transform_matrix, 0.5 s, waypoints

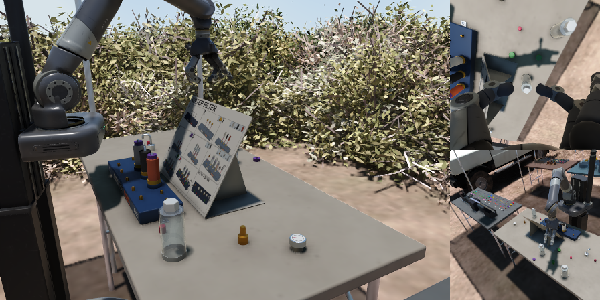R 554 340 331, 0 0 -100, 86 50 0, 40, tips 0 -33 158, 30 124 157, 0 31 160, -30 123 159. Base. Camera 320 -1139 518, 20 93 -31, 98 -21 -2
matrix: -0.505 0.863 -0.002 0.554 0.863 0.505 0.002 0.340 0.003 -0.001 -1.000 0.331; gripper: 0.040; thumb: 0.000 -0.033 0.158; index: 0.030 0.124 0.157; middle: 0.000 0.031 0.160; ring: -0.030 0.123 0.159
base: 0.000 0.000 0.000

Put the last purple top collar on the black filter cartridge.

matrix: -0.501 0.866 -0.002 0.582 0.866 0.501 0.002 0.325 0.003 -0.001 -1.000 0.339; gripper: 0.041; ring: -0.030 0.126 0.156
base: 0.000 0.000 0.001
